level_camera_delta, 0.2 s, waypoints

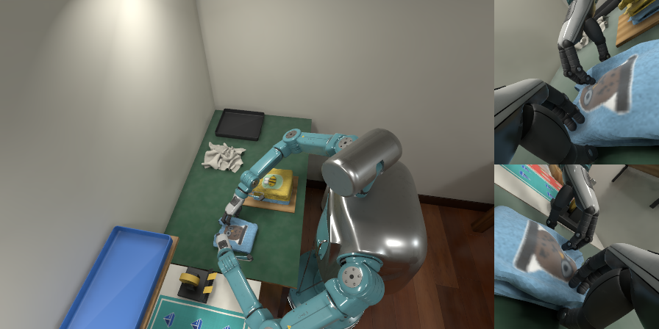R -133 1175 594, -17 97 -17, -68 -24 -69, 31, tips 15 25 124, 21 71 125, 4 71 125. L -161 1174 469, -9 97 22, 39 23 -89, 34, tips 15 -22 125, 21 -71 126, 4 -70 125. Base. Camera 1195, -4 78 62, 100 5 0

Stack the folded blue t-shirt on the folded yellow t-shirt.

R499503499499500501472t502522494i500486497m500492498 L500505502502500501487t501488498i500507499m500503499 B500500500
